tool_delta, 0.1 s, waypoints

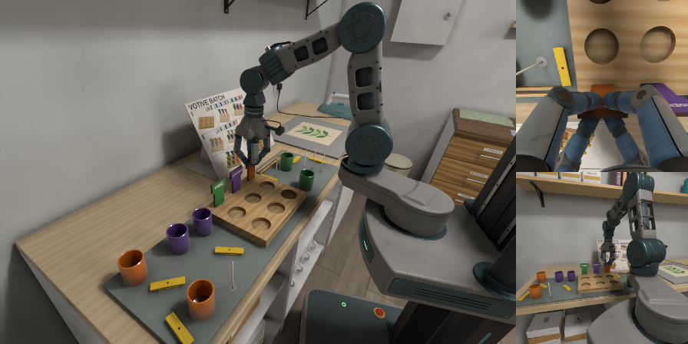R -3 405 744, -1 100 2, -98 0 -19, 11, tips 0 -15 158, 16 0 157, 0 16 158, -17 0 158. Camera 520, 2 52 86, 100 -5 0

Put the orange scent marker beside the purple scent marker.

R499501492499500500523t500483499i518500499m500517499r483500499
